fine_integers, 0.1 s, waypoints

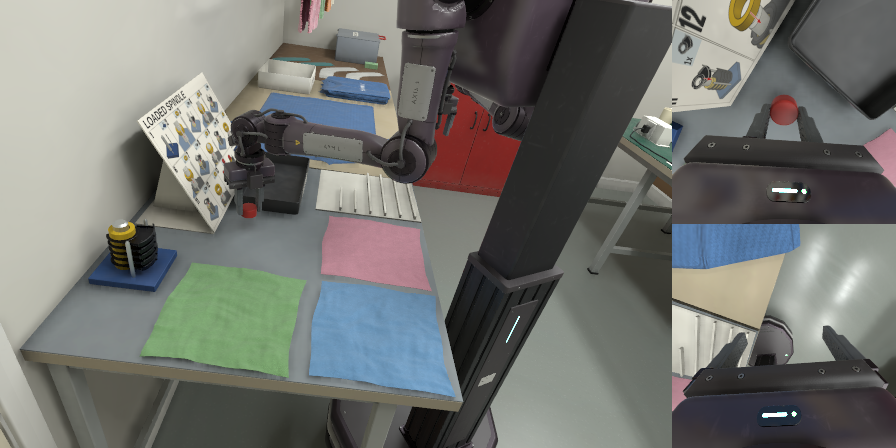R 494 -213 148, 0 0 -100, 0 -100 0, 110. L 327 443 50, 1 0 -100, 9 -100 0, 38. Base. Camera -538 678 606, 73 -41 -55, -42 -90 12
49448,-21341,14776,31402,-5,-32,11000,32695,44261,4999,-31381,-1478,-116,3843,0,0,0

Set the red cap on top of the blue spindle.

49453,-21377,14769,31409,-4,-15,11000,30321,48662,7999,-31176,-3706,-303,2897,-3,-17,1
